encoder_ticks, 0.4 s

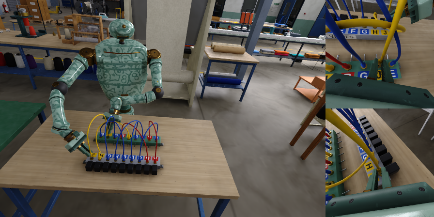R joints 65 36 -74 51 130 -57 -53, 631 -233 79, 35 61 -71, 87 -49 0, 12. L joints 61 2 -93 89 36 -77 92, 466 -132 79, 62 -35 -70, -49 -87 0, 11. Torso joints 407. Base. Camera 1362 -62 870, -79 25 -56, 25 96 9
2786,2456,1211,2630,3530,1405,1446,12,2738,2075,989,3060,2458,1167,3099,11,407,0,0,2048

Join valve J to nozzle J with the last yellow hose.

2774,2441,1218,2604,3532,1406,1425,0,2736,2073,974,3046,2445,1186,3104,0,408,0,0,2048
